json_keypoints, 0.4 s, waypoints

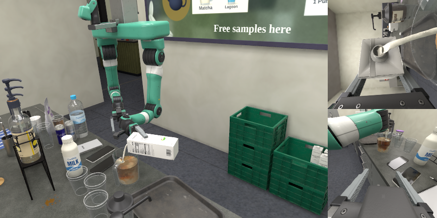R 207 91 972, 54 74 -40, 81 -59 0, 80. L 367 462 1077, 34 94 -2, 1 -3 -100, 69. Base. Camera 997 1160 1624, -68 -62 -38, -65 75 -7
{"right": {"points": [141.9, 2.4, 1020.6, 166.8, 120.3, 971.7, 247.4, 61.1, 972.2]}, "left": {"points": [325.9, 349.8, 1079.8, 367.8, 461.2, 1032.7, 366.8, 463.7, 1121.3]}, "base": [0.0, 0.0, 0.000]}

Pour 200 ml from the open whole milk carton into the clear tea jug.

{"right": {"points": [142.3, 2.9, 1020.7, 167.1, 120.8, 971.9, 247.7, 61.6, 972.4]}, "left": {"points": [325.1, 350.7, 1079.8, 367.7, 462.8, 1038.1, 367.1, 463.1, 1121.3]}, "base": [-0.1, 0.0, 0.000]}
